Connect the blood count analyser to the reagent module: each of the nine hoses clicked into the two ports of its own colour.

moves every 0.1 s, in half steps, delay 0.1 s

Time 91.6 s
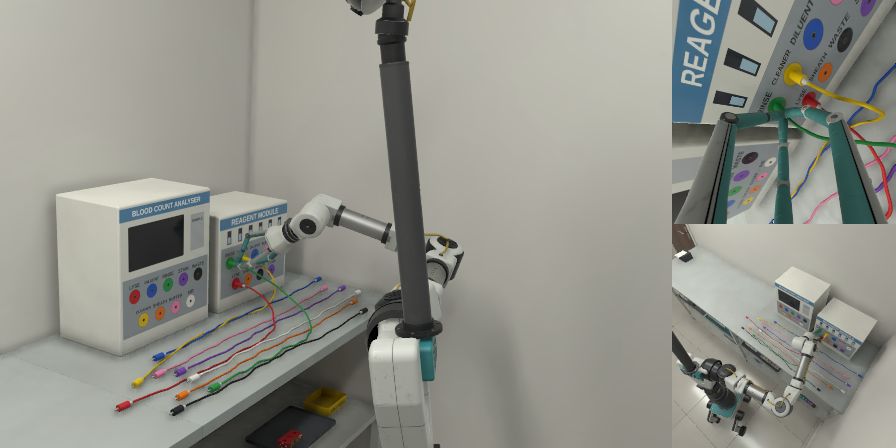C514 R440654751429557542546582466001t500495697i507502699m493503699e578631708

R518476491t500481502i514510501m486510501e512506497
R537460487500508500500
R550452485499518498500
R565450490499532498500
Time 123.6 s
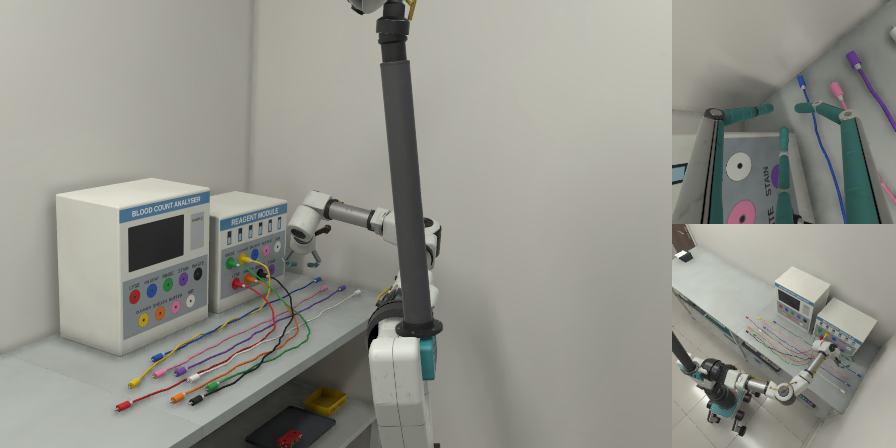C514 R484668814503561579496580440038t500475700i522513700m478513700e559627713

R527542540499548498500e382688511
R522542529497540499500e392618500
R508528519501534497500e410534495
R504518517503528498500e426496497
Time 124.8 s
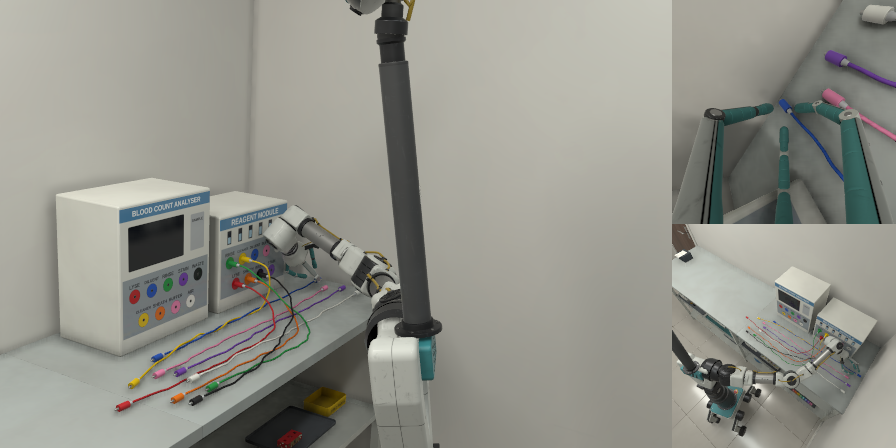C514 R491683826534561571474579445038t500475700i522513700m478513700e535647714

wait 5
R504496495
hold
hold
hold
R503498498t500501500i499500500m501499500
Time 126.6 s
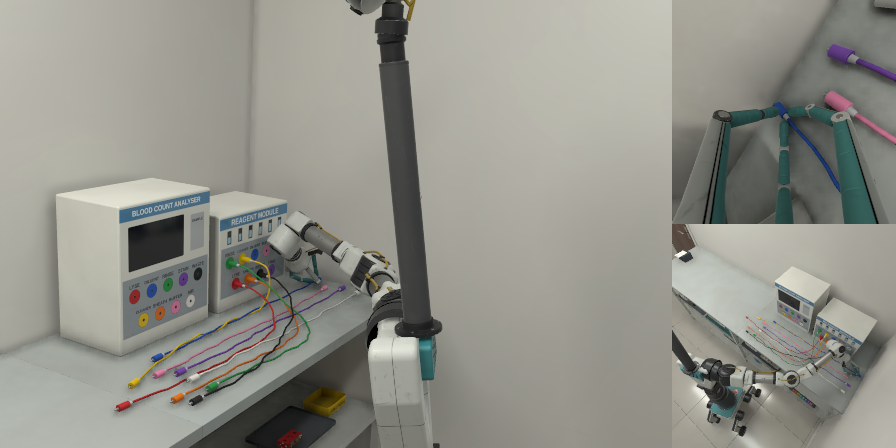C514 R493689830534562571473579444014t500486699i510506699m488507699e534646714

R508500504
R507498503
Ri502502501
R502498496m499502501
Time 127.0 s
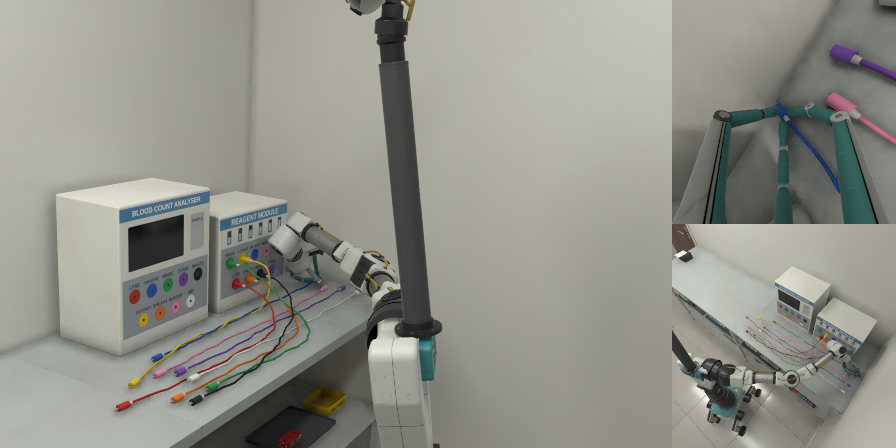C514 R494689831534562571473579444015t500485700i512506699m488506699e534646714

hold
Ri502503501
Rm499503501
Ri503504501
hold
Rm498504501
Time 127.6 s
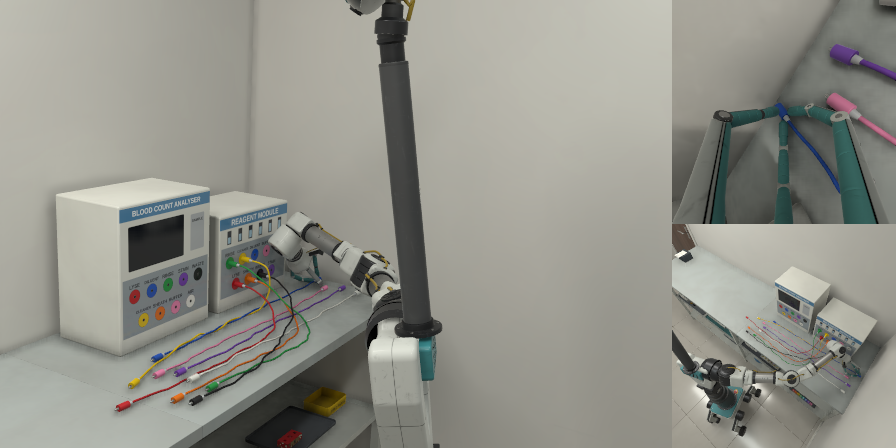C514 R494689831534562571473579445015t500485700i512506699m488506699e534646714

Ri503504501
R501500494t500505500i496499500m504499500
R501504494
Rt500505500i496499500m505498500
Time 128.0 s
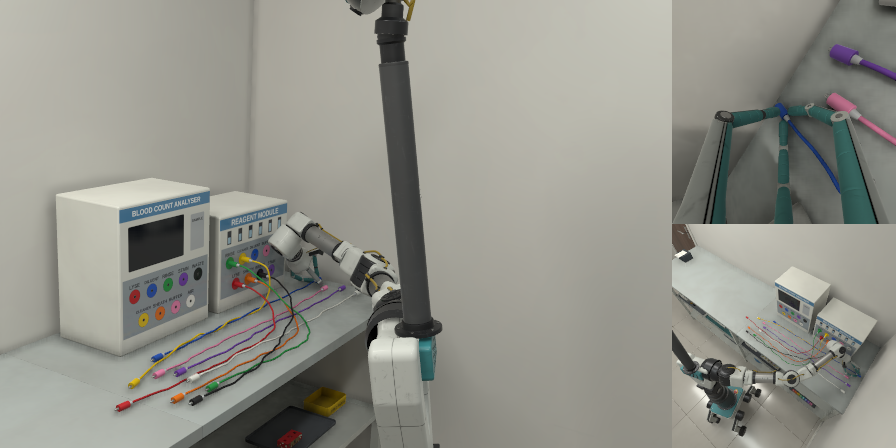C514 R494689831534562571473579445011t500488700i511505699m489505699e534646714

Rt500502499m502500499
Rt500507497i492498497m507498497
R503498498t500508497i491498497m509497497
hold
R502496496
R502492496i492497497
R502488496
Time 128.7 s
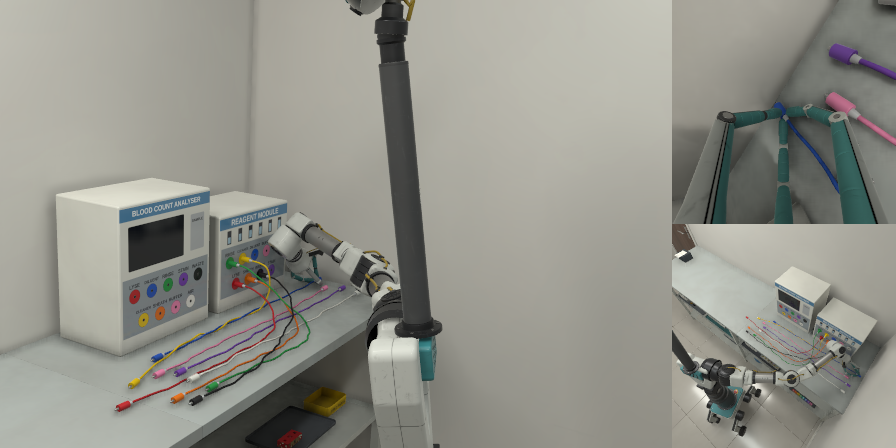C514 R494689831534562571473579445008t500490699i510504699m490505699e534646714

R502478496
R502462492
R499452488t500503499i493497498m507497497
R497450485t500504499i493496498m507496497
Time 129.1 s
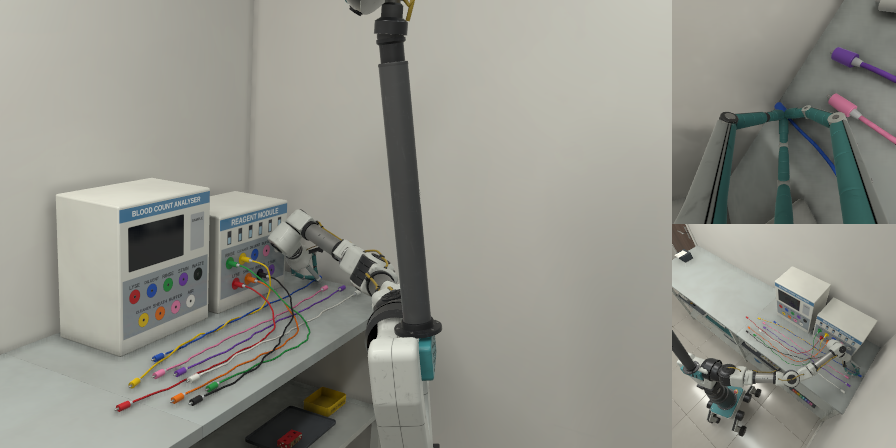C514 R494686831534562571473579444001t500494698i507503698m493503698e534645714

R497460485t500505498i492496497m509496496
Rt500506498i491495496m509495496
Rt500507498i490494496m510494496
Rt500498502i501501502m499501502
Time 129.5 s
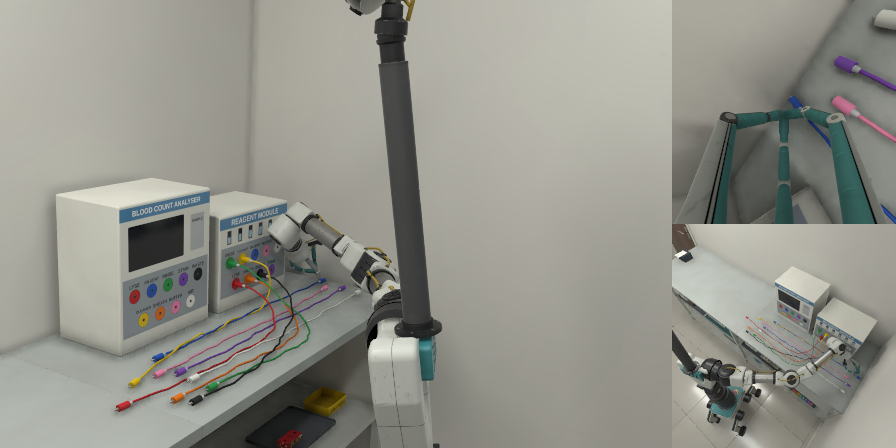C514 R493680829534562571473579444000t500494698i505503698m495503698e534644714

Rt500500502i499500502m501500502
Rt500496501i503502501m497502501
R501498490t500491500i507504500m493504500
R497500481500498500500t500486500i512507500m488507500
R494504473t500485500i513508500m487507500
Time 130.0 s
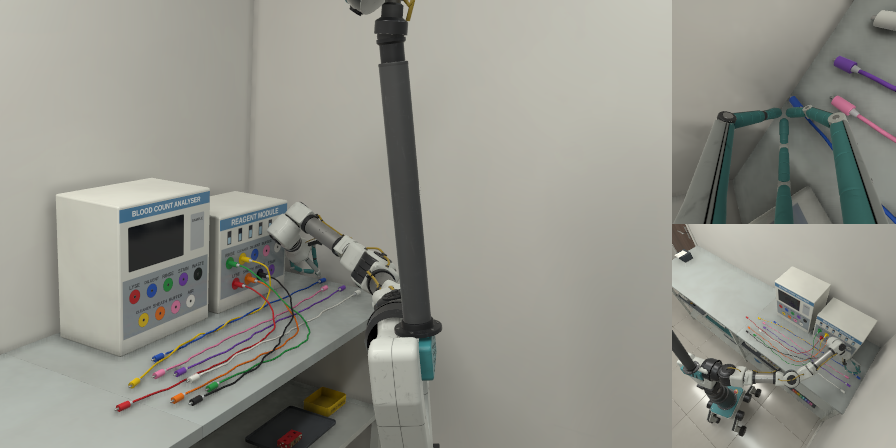C514 R493681829534562571473579444013t500487699i511506699m489506699e534644714

R493508471500496500500i509505500m491505500
R496508476t500496500
R498508482
hold
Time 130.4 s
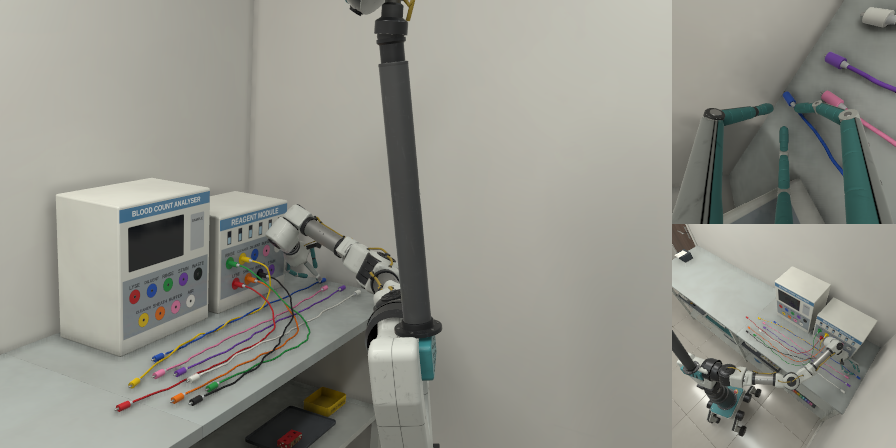C514 R491682825533561572475579444037t500475699i522513700m478513700e538644714

hold
hold
R502496496
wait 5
R522508512500504500500t500504500i496498500m504498500
R540518524500510500500t500510500m505497500
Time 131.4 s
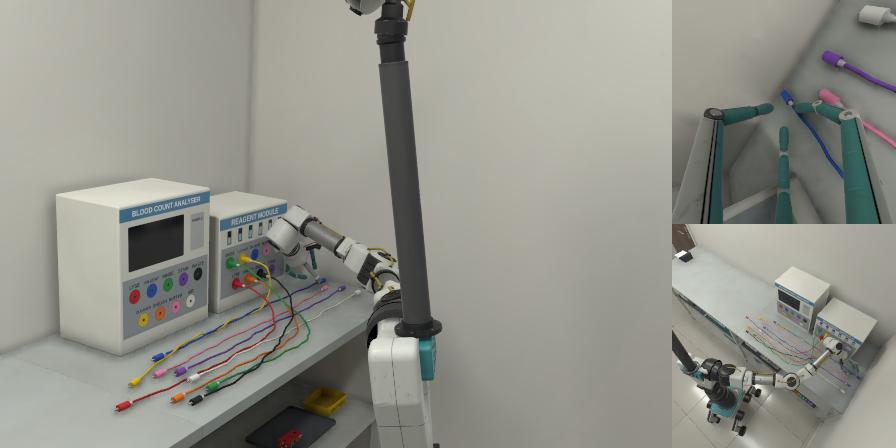C514 R491683824532562572475579444038t500475700i522513700m478513700e538644714

R539526527500514500500t500505500i496497500
R527526518500512500500t500505500i496497500m505497500
R510520508502508499500i496497500m504498500
R506514501t500503499i497499499m503498499
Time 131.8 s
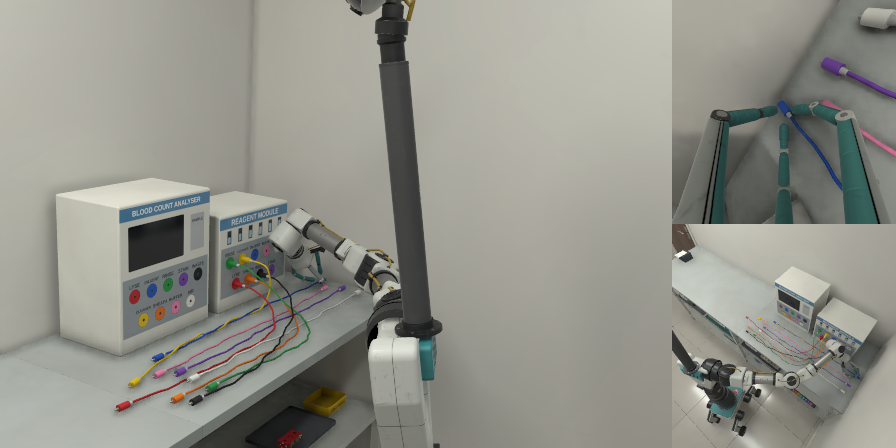C514 R496687829537562569471579445022t500483700i516509700m485509700e535646714

R507506500t500507498i491496497m508495497
R507502503t500500501i499500500m501500500
R507498503t500498501
R507496503
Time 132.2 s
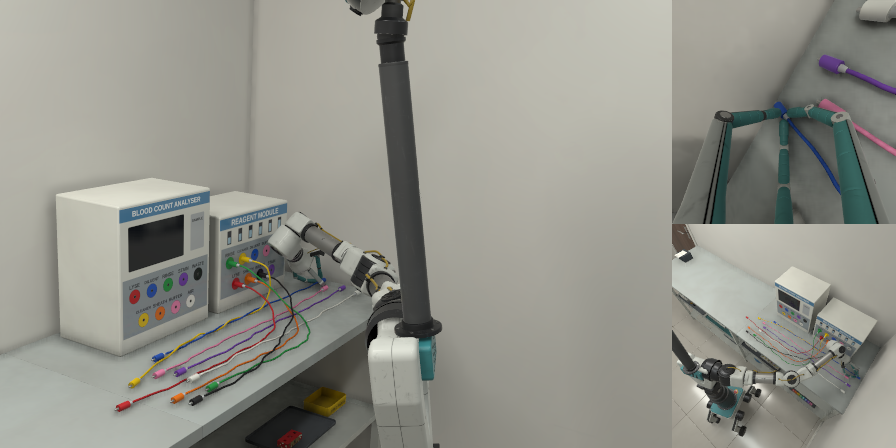C514 R497689830538561569471579446012t500487699i511506698m489506698e534646714

R504498499i502501501m497502501
R502498496i502501501
Ri502502501e489494498
hold
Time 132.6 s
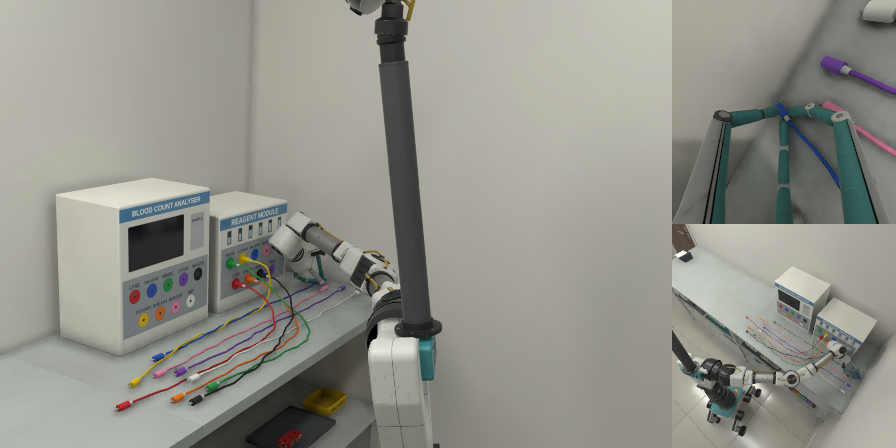C514 R498689830538561569471579446015t500485699i513506699m488506699e534646714

Rm498503501
Ri502503501
Rm498503501
Rm498504502
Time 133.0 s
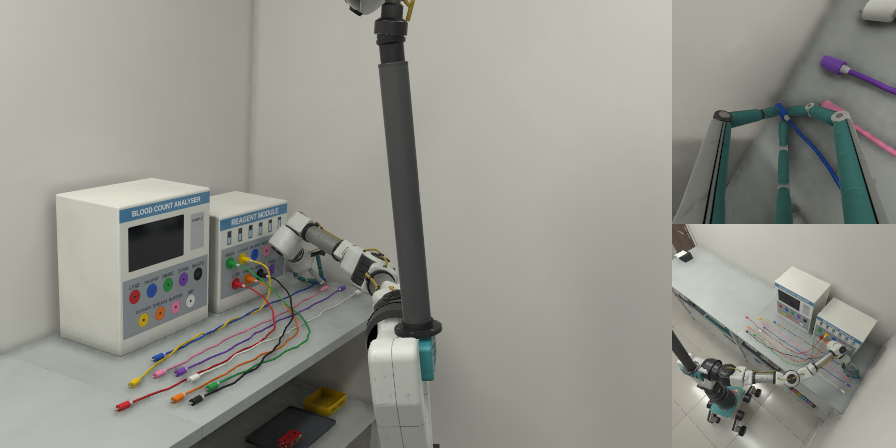C514 R497689830538561569471579446016t500485699i513506699m487506699e534645714

R502500496t500505500i496500501m503500501
R502504496i496499500m504499500
Rt500505500i495498500m505498500
Rt500501499i497500499m503500499
Rt500506497i492498497m507498497
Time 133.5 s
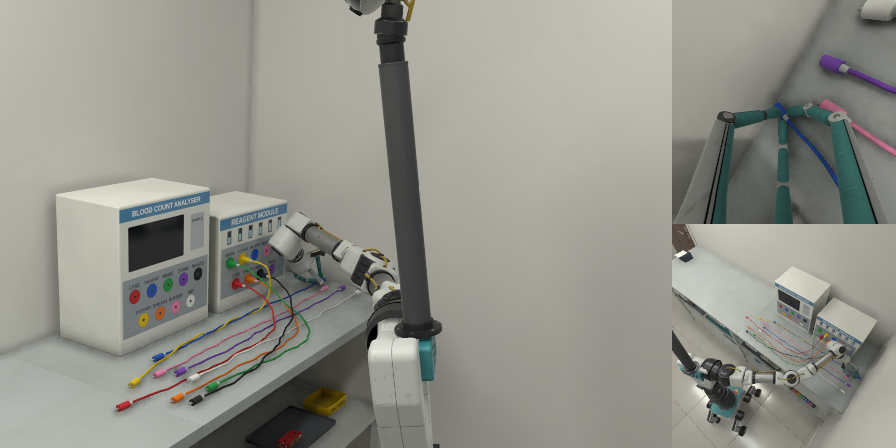C514 R497689830538561569471579446010t500488699i511504699m489504699e534645714

R503498498t500508497i490497497m509497497
R503496498m509498497
R503494498
R503492498m508497498
R502490496m507496497
